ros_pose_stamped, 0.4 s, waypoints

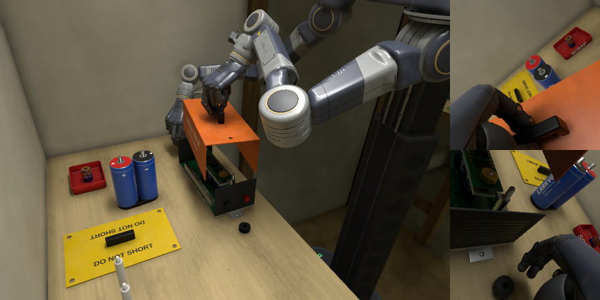R 548 -279 56, 1 -1 -100, 46 89 0, 44, tips 15 18 124, 23 76 125, 6 76 125, -10 40 66, -22 39 59. L 456 -38 274, 0 0 -100, -96 -27 0, 6, tips 15 -35 125, 25 -55 127, 7 -56 125, -10 -42 57, -21 -41 52. Base. Camera 566 731 611, -15 -84 -51, -99 16 3
right_pose: {position: {x: 0.5478, y: -0.2789, z: 0.0560}, orientation: {x: 0.238, y: 0.971, z: -0.002, w: 0.004}}
right_gripper: {position: 0.0437}
right_thumb: {thumb_x: 0.0148, thumb_y: 0.0176, thumb_z: 0.1244}
right_index: {index_x: 0.0234, index_y: 0.0765, index_z: 0.1254}
right_middle: {middle_x: 0.0060, middle_y: 0.0762, middle_z: 0.1253}
right_ring: {ring_x: -0.0097, ring_y: 0.0402, ring_z: 0.0658}
right_little: {little_x: -0.0215, little_y: 0.0393, little_z: 0.0594}
left_pose: {position: {x: 0.4556, y: -0.0380, z: 0.2736}, orientation: {x: -0.796, y: 0.605, z: 0.002, w: 0.001}}
left_gripper: {position: 0.0058}
left_thumb: {thumb_x: 0.0151, thumb_y: -0.0349, thumb_z: 0.1248}
left_index: {index_x: 0.0247, index_y: -0.0554, index_z: 0.1265}
left_middle: {middle_x: 0.0065, middle_y: -0.0560, middle_z: 0.1251}
left_ring: {ring_x: -0.0100, ring_y: -0.0422, ring_z: 0.0574}
left_little: {little_x: -0.0213, little_y: -0.0409, little_z: 0.0521}
base: {forward: 0.0000, left: 0.0000, turn_left: 0.000}

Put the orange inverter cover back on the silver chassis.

right_pose: {position: {x: 0.5481, y: -0.2784, z: 0.0566}, orientation: {x: 0.241, y: 0.970, z: -0.004, w: 0.002}}
right_gripper: {position: 0.0439}
right_thumb: {thumb_x: 0.0149, thumb_y: 0.0174, thumb_z: 0.1245}
right_middle: {middle_x: 0.0060, middle_y: 0.0763, middle_z: 0.1253}
right_ring: {ring_x: -0.0098, ring_y: 0.0401, ring_z: 0.0654}
right_little: {little_x: -0.0212, little_y: 0.0393, little_z: 0.0589}
left_pose: {position: {x: 0.4613, y: -0.0653, z: 0.2556}, orientation: {x: -0.831, y: 0.556, z: 0.000, w: -0.001}}
left_gripper: {position: 0.0000}
left_thumb: {thumb_x: 0.0170, thumb_y: -0.0437, thumb_z: 0.1227}
left_index: {index_x: 0.0224, index_y: -0.0481, index_z: 0.1242}
left_middle: {middle_x: 0.0060, middle_y: -0.0535, middle_z: 0.1243}
left_ring: {ring_x: -0.0101, ring_y: -0.0424, ring_z: 0.0573}
left_little: {little_x: -0.0205, little_y: -0.0400, little_z: 0.0528}
base: {forward: -0.0002, left: -0.0002, turn_left: -0.001}
